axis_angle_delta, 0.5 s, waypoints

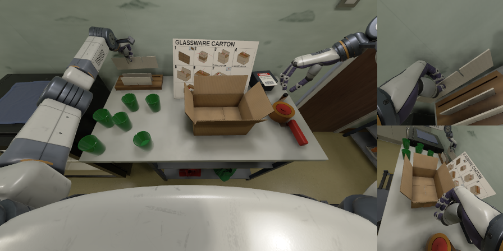R 495 -377 236, -21 12 -97, 51 86 0, 10, tips 15 34 124, 21 59 125, 4 59 125, -12 60 122, -28 62 109. L 843 339 149, 21 1 -98, -98 -3 -21, 0, tips 15 -40 124, 24 -54 125, 6 -53 125, -10 -40 63, -21 -39 56. Base. Head 0 57. Camera 119 0 556, 54 0 -84, 0 -100 0

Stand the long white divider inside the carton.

right position: 0.1 0.1 0.1; gripper: 1.0; thumb: 0.0 0.0 0.0; index: 0.0 0.0 0.0; middle: 0.0 0.0 0.0; ring: 0.0 0.0 0.0; little: 0.0 0.0 0.0
left position: -6.7 -3.6 6.7; rotation: -0.71 0.62 -0.33 0.1; gripper: 0.0; thumb: 0.1 -1.3 -0.4; index: -0.1 0.5 -0.2; middle: -0.1 0.6 -0.3; ring: 0.0 0.0 -0.4; little: 0.0 0.0 -0.3
base: 0.0 0.0 0.0
head: 0.1 0.0
